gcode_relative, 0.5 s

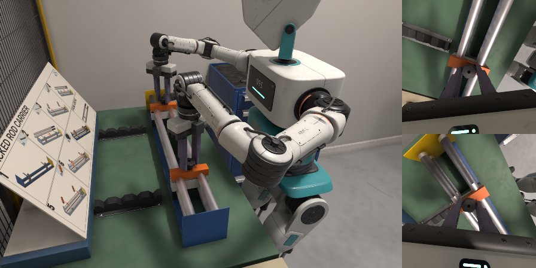R 440 -366 151, 0 0 -100, -77 63 0, 38. L 414 134 150, 0 0 -100, -86 -52 0, 38. Base. Camera 544 814 670, -20 -83 -51, -97 23 2

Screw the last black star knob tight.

T1 G91 G1 X0.0 Y0.0 Z0.0 A0.0 B0.0 C0.0 S49.9
T2 G91 G1 X0.4 Y-0.1 Z0.0 A0.0 B0.1 C0.0 S50.6
